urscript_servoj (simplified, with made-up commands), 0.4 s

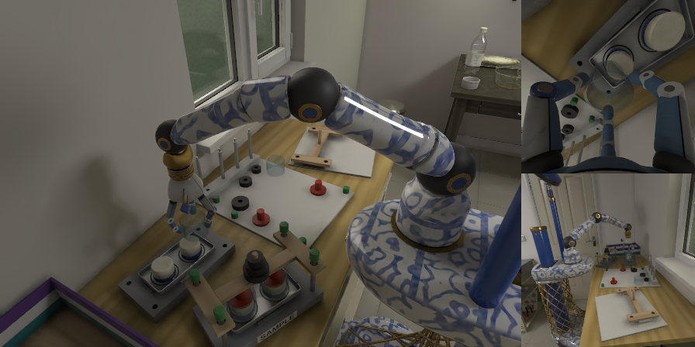R joints -34 52 -24 69 20 64 -1, 598 205 135, -2 -1 -100, 99 17 -2, 65, tips 0 -40 147, 36 20 146, -35 21 147. Torso joints 592. Base. Camera 103 690 744, 41 -71 -58, -88 -47 -5
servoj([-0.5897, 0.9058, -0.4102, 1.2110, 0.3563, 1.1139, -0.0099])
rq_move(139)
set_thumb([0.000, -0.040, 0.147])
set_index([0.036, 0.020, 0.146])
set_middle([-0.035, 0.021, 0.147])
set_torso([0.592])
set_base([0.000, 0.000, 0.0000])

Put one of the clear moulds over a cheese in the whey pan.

servoj([-0.6017, 0.9712, -0.3994, 1.1034, 0.3589, 1.1512, 0.0413])
rq_move(165)
set_thumb([0.000, -0.033, 0.145])
set_index([0.027, 0.016, 0.144])
set_middle([-0.026, 0.015, 0.144])
